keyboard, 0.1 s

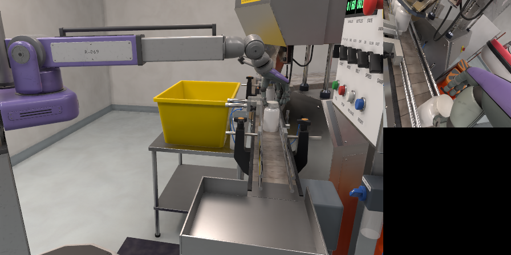R 299 263 1104, 0 100 0, 90 0 44, 51, tips 15 14 122, 21 80 123, 4 81 122, -13 81 119, -28 83 106. Camera 373, 0 31 95, 100 0 0

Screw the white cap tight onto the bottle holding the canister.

> x5 thumb 0 4 0 index 0 -5 0 middle 0 -3 0 ring 0 -3 0 little 0 -3 1
